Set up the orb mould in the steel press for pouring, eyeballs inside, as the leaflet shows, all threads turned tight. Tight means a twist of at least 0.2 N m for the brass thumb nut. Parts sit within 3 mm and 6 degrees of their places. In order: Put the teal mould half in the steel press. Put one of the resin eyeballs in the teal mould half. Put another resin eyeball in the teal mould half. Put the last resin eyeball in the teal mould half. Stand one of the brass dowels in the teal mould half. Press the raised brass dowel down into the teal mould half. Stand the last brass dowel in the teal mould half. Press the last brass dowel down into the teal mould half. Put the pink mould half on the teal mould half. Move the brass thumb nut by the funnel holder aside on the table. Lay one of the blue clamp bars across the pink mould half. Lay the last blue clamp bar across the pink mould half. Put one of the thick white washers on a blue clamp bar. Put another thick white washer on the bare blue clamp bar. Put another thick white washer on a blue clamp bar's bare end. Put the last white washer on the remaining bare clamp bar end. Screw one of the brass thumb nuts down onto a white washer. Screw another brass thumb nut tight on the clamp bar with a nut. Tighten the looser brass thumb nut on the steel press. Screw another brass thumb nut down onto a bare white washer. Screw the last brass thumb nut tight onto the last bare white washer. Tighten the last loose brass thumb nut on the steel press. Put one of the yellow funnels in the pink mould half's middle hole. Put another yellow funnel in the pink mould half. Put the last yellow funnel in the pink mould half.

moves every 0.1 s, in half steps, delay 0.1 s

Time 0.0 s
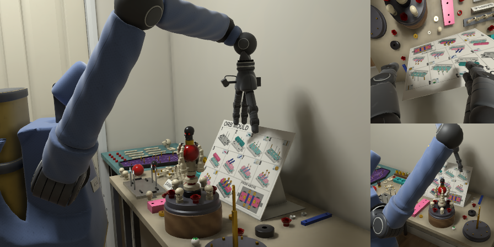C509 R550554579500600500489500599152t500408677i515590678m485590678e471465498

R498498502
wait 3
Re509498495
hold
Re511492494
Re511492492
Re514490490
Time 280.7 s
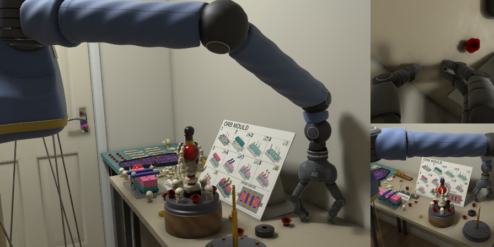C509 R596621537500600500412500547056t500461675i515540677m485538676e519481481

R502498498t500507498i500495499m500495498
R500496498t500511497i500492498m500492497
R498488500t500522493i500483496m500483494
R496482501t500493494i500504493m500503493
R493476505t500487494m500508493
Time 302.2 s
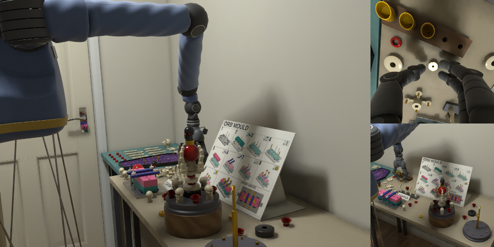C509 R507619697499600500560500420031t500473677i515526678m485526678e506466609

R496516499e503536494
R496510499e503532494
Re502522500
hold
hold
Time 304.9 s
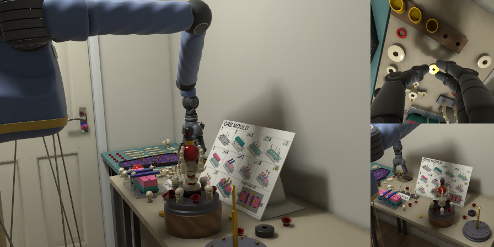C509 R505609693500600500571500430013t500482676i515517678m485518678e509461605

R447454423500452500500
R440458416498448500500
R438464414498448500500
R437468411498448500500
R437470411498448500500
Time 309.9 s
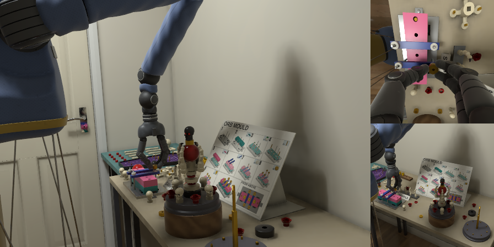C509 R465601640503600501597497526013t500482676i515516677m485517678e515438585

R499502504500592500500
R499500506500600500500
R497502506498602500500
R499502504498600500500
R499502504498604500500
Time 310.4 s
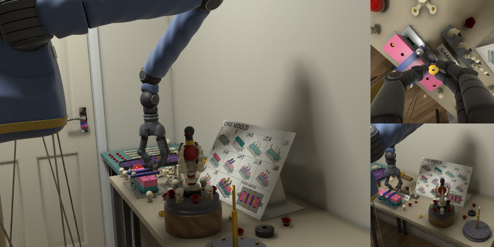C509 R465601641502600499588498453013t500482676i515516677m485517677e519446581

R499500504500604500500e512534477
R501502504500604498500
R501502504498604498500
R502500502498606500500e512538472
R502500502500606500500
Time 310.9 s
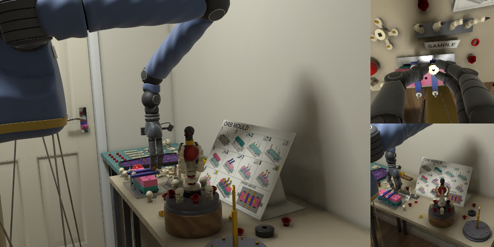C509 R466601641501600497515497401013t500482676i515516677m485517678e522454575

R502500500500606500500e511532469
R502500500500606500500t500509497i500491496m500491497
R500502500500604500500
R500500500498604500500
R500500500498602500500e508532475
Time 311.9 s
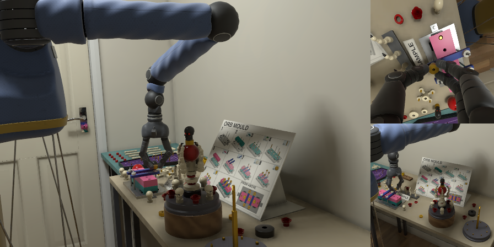C509 R467601640497600500401497516013t500482676i515517677m485517678e526471561

R498500500500592500500
R496500499500594500500e500520488
R496500501500596500500
R496500501498596500500
R496500501498598500500e499528492
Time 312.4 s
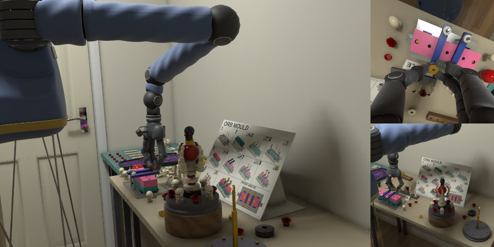C509 R466601639499600503454497589013t500482676i515517677m485517677e526476558

R496500501500598500500
R496500501500598500500e499520492
R496500501500594500500
R497500504498578500500e499498508
R497500504500556500500t500508498i500494498m500494498
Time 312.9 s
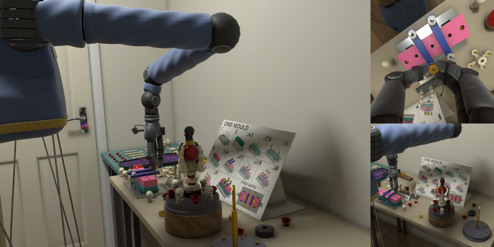C509 R465601639501600503530497595013t500481676i515516677m485517677e526480558

R498500502500534500500t500503499i500498499m500498499
R498500502500516500500t500499500i500501500m500501500
Rt500498500i500503500m500502500
Rt500497500i500504500m500504500
Rt500497499i500504500m500504500
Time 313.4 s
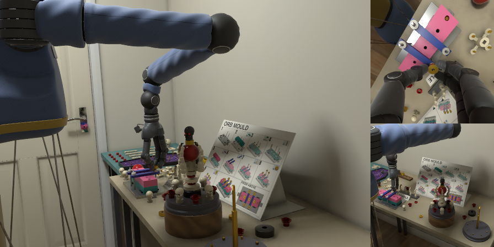C509 R465601640501600502556498583017t500479677i515518677m485518677e526480559

hold
R498498500500498500500t500498500m500502500
R498498500500478500500i500501500m500502500e500490498
R498498500500454498500i500502501
R500496502500428498500m500502501
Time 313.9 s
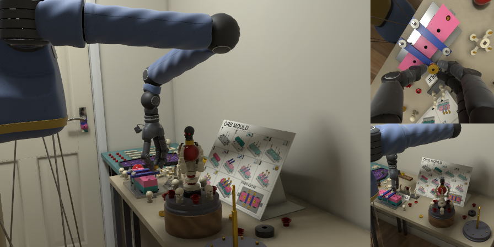C509 R466601640501600502550498586023t500476676i515521677m485522677e526479559

R500496500500412500500e503480494
R502494500500406500500
R502496500500404500500t500499500
R500498502500402500500i500501500e502478500
R500498502502404500500
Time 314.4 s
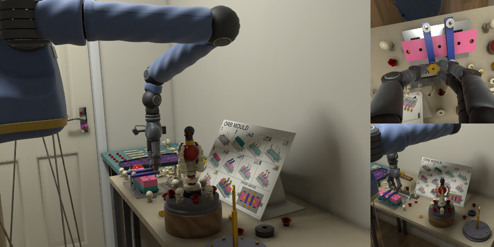C509 R466601640500600502476498597025t500475676i515523678m485524678e526474559

R499498504502404500500
R499498504500402500500e498472512
R499498504500404500500
R499496504500404500500e495472517
R498498502500402500500
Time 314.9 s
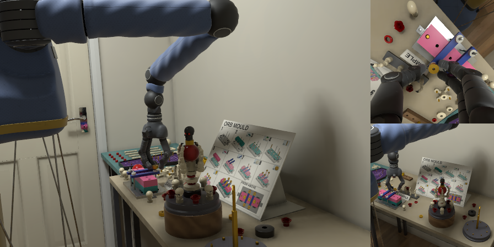C509 R467601640498600501410497543027t500475676i515524678m485524678e526467563

R497498504502402500500e495468517
R497498506502400500500
R497498504500400498500
R495500503500400498500
R495496503500400500500e490470525
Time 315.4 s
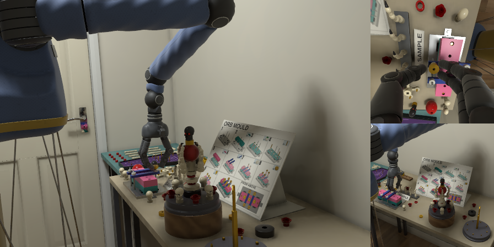C509 R467601641498600499411497454027t500475676i515524678m485524678e524459569

R493498503500398500500
R496498501502400500500e488466524
R496496501502398500500
R494496501500396500500
R492498501500396500500e486470528
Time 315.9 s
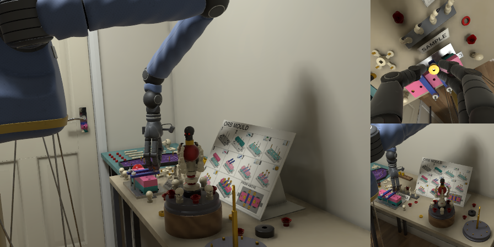C509 R466601641500600497484497401027t500475676i515524678m485524678e521450577

R494498501502396500500e486468522
R496498501502398500500
R496498497500400500500
R496496497500400500500e487470518
R496498497502400500500
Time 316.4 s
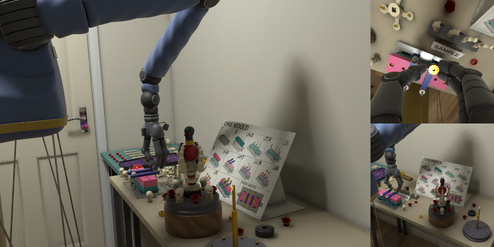C509 R465601641502600498571497430027t500475676i515524678m485524678e517442584

R496498499502402500500e485472516
R496500497500402500500
R496500497500402500500t500504500i500496500m500495500
R498500498500420500500t500505500i500495500m500494500e511510483
R498500500500444500500e518524474
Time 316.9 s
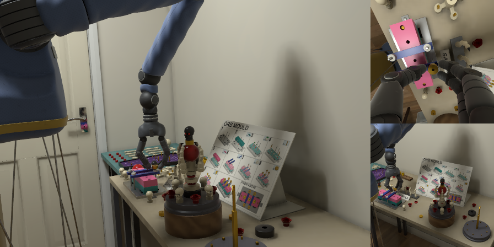C509 R465601640503600500599497513026t500475676i515523678m485523678e513434589

R498500498500468500500t500505500i500495500m500494499
R498498500500486500500t500502500i500495500m500499499
R496498501500498500500t500504499i500498499m500497499
R497498504500510500500t500507497i500495498m500494498
R497498504500528500500t500508497m500493498
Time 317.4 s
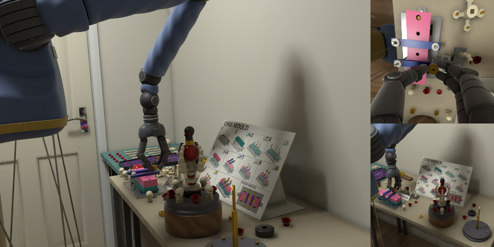C509 R465601640502600501592498539017t500479677i515519678m485519678e515437586

R497498504500550500500t500509497i500494498m500492498
R497498504500572500500t500509497i500494498
R497498506500590500500t500511496i500493497m500492497e510526487
R497498504498598498500m500491497
R499498506498598500500
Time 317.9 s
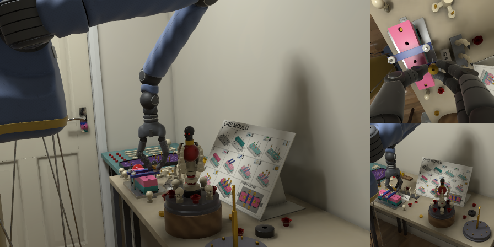C509 R465601640502600500599498489014t500481676i515517678m485517678e517441583

R499498506498600500500
R499498504500602500500i500493498e514532478
R501498504500604498500
R501498504498604500500
R501498504498604500500
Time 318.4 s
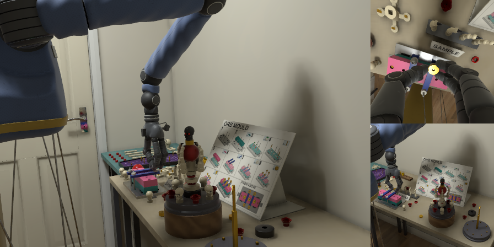C509 R466602641501600498543498410013t500482676i515517678m485517678e521451578

R502498502500604500500e513532470
R502498502500602498500
R502498502498604500500
R502498500498604500500
R502498500500604500500e509532471
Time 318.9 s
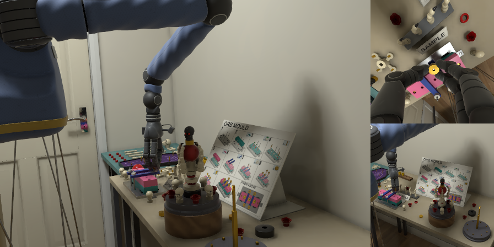C509 R466602641498600497451497413013t500482676i515517678m485517678e524461570

R500498500500602498500
R500498500498600500500
R500498500498600500500e509534471
R498498500500600500500
R498498498500600498500e506526473
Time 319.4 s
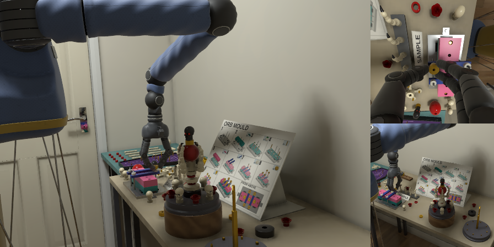C509 R467602641497600499402497478013t500482676i515518678m485517678e525467565

R498498500500600500500i500491496
R496498499498596500500
R496498499498592500500e501508492
R496498499500592500500e501498492
R496496501500592500500
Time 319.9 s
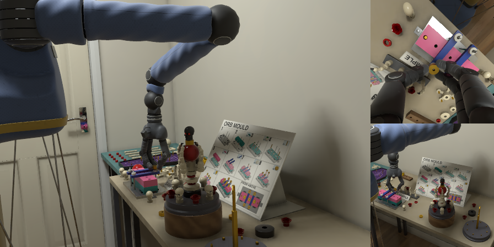C509 R467602640498600501422497562013t500482676i515517677m485517678e526473560

R496496501500592500500
R496498501498594500500e502524490
R496498501498594500500
R495496503498594500500e501518494
R495496503500596500500
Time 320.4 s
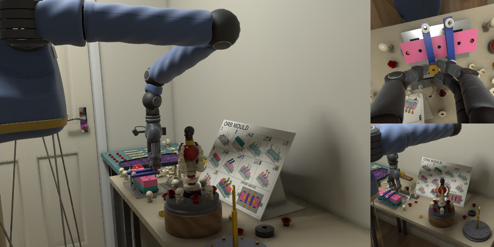C509 R466602639500600502496498600013t500481676i515517677m485516678e526477558

R495498503500590500500e498512500
R496498501500574500500i500493498e497496508
R495496503498552500500t500508497i500495498m500495498
R498498502500530500500t500502499i500499499m500499499
R498498502500514500500t500499500i500501500m500501500
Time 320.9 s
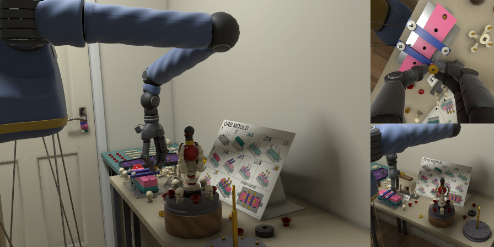C509 R465602640501600502565498576013t500481676i515516677m485516678e526479559

Rt500498500i500503500m500502500
Rt500497500i500503500m500504500
R498498502500500498500t500496500i500504500m500504500
Rm500504500
R496498501500500500500m500504500
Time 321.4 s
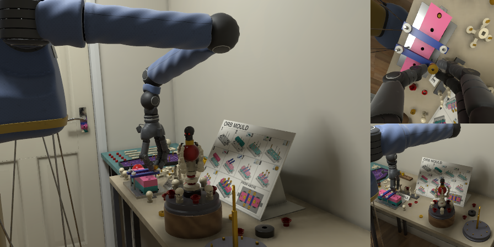C509 R466602640502600502568497573021t500476677i515520677m485520678e526479560

R496498499500494500500i500502500
R498498500500474500500
R500498500500452500500i500501501e503488492
R500496500500428500500i500501501
R500494500500412500500e503478494
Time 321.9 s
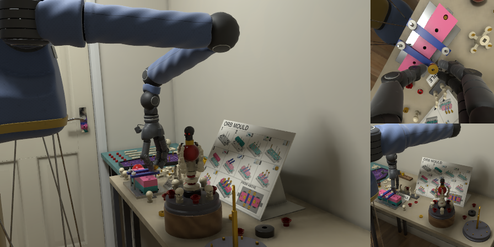C509 R466602640501600502553497584025t500475677i515523677m485523678e526478559

R500494500500406500500
R500496500500404500500e502474498
R500498502502404500500
R502498502502406500500
R502498502500406500500
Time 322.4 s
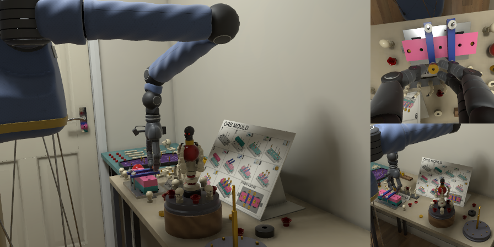C509 R466601640499600503472497596026t500475677i515523678m485523678e526472560

R500498502500404498500e498468514
R499498504500400498500
R499496506500400500500
R497498504500402500500e496476516
R497498504502402500500
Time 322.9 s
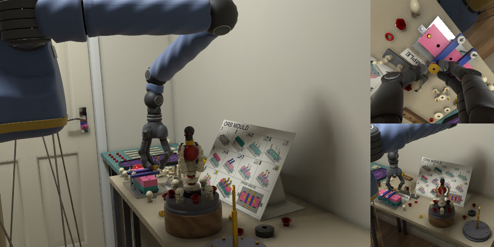C509 R467601640498600501407498538026t500475677i515523678m485523678e525465564

R497498504500400500500e495468519
R497498504500400500500
R495498505500398500500e492466525
R495498503500396500500
R495496503502396500500e488468526
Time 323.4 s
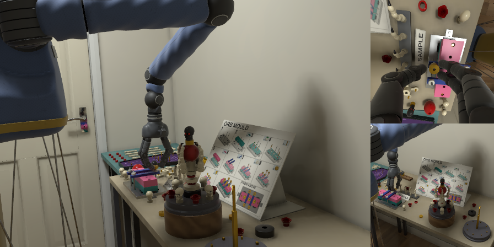C509 R467601641498600498413497450026t500475677i515523678m485523678e523457571

R496496501502396500500
R494498501502396500500e485468530
R494498501500394500500
R493498503500396500500
R494498501502396500500e484470526
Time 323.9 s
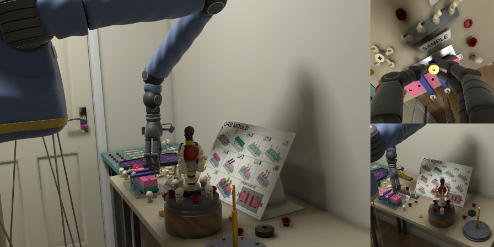C509 R466601641500600497491497400026t500475677i515523678m485523678e520448579

R494498499502398500500
R494498499502400500500
R496498499500400500500
R496498497500400498500e484470522
R496496497502400500500
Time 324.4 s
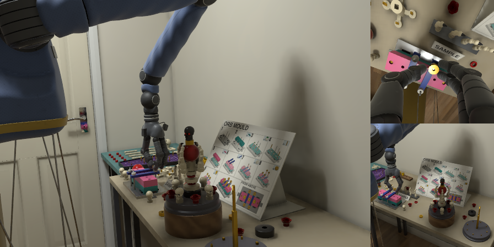C509 R465601641502600498575497434026t500475677i515523678m485523678e516440586

R496498497502400500500e486470514
R498500498500402500500
R496500499500408500500t500505500i500495500m500495500e495490505
R498500500500428500500e513516482
R500500498500452500500t500505500i500494500
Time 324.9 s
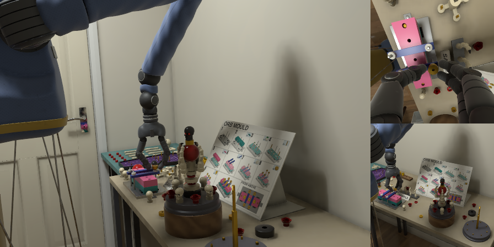C509 R465601640503600500598497518025t500476677i515523678m485523678e512433590

R498500498500474500500t500502500i500495500m500501500e510510485
R496498501500490500500t500504498i500498499m500498499
R496498501500502500500t500508496i500495497m500495498
R498498502500514500500t500507497
R498498502500534500500i500495498
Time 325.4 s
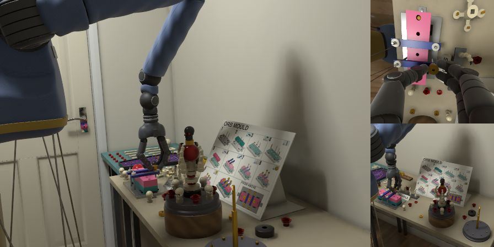C509 R465602640502600501592498540017t500480676i515519678m485519678e514435588

R497496504500558500500t500506498i500495498e526546464
R497496504500580500500t500507498e529562458
R499498504498592500500t500508497i500494498m500494498
R499498504498598500500t500509497m500493498
R497496506498598498500t500511496i500494498
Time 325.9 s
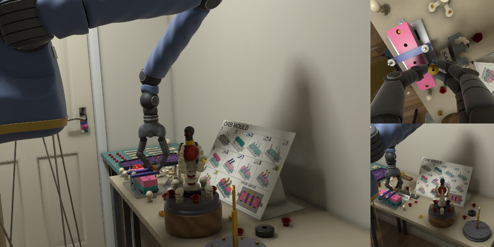C509 R465602640502600500599498484015t500480676i515517677m485518677e518445581

R499498504498600498500i500494498m500493498
R499498504500602500500i500493498e511528479
R501498504500602500500m500492497
R502496502498602500500
R502496502498604500500
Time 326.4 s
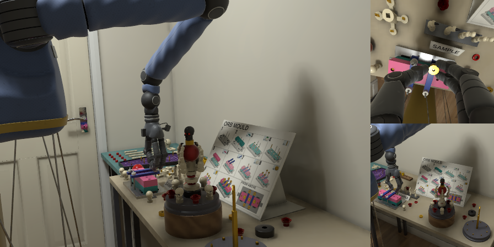C509 R466602641501600498546498411014t500481676i515517677m485519678e521453577

R502498502498604500500e513534470
R502498502500602498500
R500498500500604498500e508530473
R500496500498604500500m500490497
R500496500498602500500
